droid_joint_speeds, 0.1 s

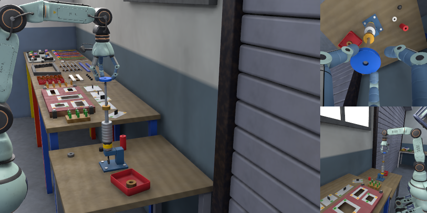R joints 10 -2 87 2 84 -25, 401 -64 423, 0 0 -100, 97 26 0, 54, tips 0 -37 147, 25 15 145, -33 20 147. Torso joints 166. Base. Camera -319 -1431 753, 57 77 -29, 80 -60 0

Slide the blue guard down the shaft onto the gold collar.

[-0.01, 0.00, 0.18, 0.00, -0.18, 0.00, 0.73, 0.000, 0.000, 0.000, 0.000, 0.000, 0.000, 0.000, 0.000, 0.000, 0.000, 0.000, 0.000, 0.00]
